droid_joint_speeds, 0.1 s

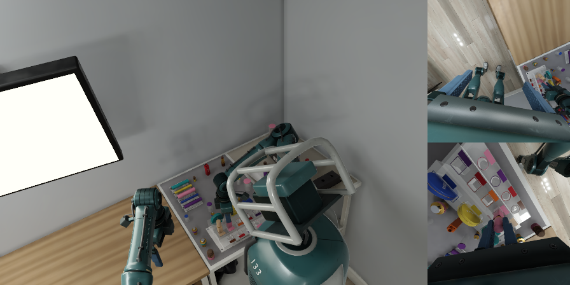R joints 26 89 -53 123 75 -67 -160, 303 -386 97, 0 2 -100, -27 96 2, 18. L joints 109 7 -85 84 108 -99 80, 415 -38 385, 0 0 -100, 0 -100 0, 110. Torso joints 461. Base. Camera 40 519 1253, 23 -75 -62, -97 -19 -13

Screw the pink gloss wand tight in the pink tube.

[-0.03, -0.01, 0.04, -0.01, 0.00, 0.00, 2.12, 0.87, 0.00, 0.00, 0.00, 0.00, 0.00, 0.00, 0.00, 0.00, 0.000, 0.000, 0.000, 0.00]
